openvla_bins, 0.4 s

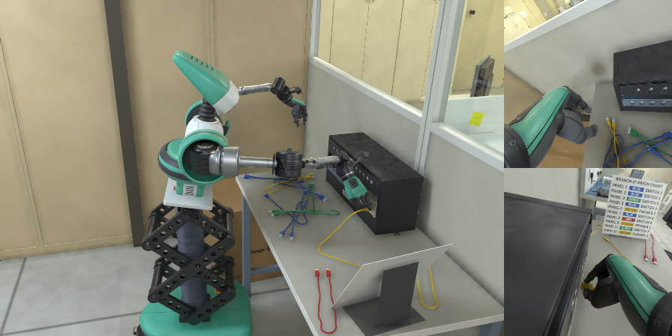R 465 154 1885, 46 78 42, 11 42 -90, 0, tips 9 38 123, 16 60 125, 7 45 63, -10 43 56, -22 42 51. L 232 -212 2228, 15 95 26, -72 29 -63, 14, tips 15 -26 125, 15 -67 126, 7 -43 74, -10 -40 66, -21 -39 60. Base. Camera 1776, 0 -91 -41

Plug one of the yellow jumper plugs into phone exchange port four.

130 127 129 129 131 129 0 125 128 128 128 128 129 128 128 128 128 128 128 128 128 128 128 128 128 128 128 128 38 128 128 128 128 128 128 128 128 128 128 128 128 128 128 128 128 128 128
